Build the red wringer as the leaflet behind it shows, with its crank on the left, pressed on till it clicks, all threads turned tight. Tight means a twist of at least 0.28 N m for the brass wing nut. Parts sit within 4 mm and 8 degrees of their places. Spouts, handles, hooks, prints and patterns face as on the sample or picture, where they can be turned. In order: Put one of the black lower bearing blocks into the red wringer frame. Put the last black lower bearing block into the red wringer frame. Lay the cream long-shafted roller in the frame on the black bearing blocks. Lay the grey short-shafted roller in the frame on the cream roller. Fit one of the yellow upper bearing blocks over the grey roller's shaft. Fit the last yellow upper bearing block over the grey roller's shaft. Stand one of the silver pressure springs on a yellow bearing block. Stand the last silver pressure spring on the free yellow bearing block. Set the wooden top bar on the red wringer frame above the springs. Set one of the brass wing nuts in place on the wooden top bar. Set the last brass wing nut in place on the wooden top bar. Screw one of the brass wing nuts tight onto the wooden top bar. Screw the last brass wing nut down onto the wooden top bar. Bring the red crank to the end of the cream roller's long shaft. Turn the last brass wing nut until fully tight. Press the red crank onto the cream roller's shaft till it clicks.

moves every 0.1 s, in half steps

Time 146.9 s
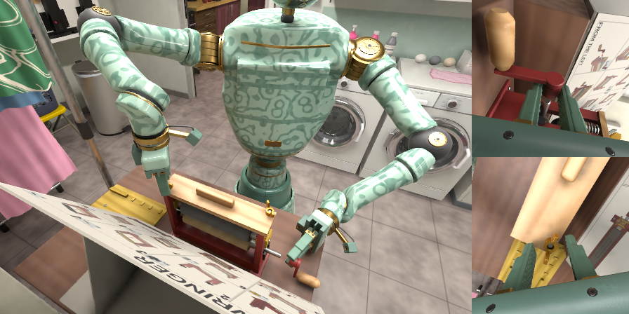C540 R460610349500600500526500403040e421540408 L532640320428505431498400495022e630600381

R499498502500500500460
hold
hold
hold
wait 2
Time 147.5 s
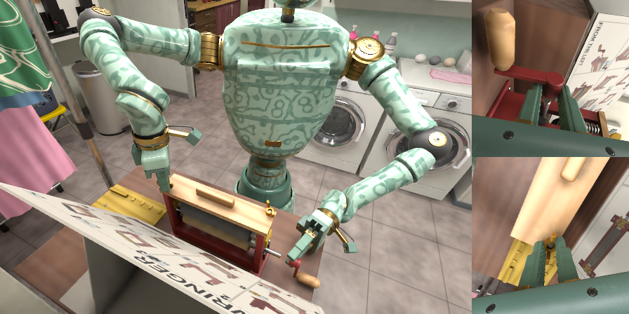C540 R460610349500600500526500403015e421540408 L532640320428505431498400495022e630600381

R501500503500502500500
R501500503500514500500
R501500503500524500500
R501500503500518500500
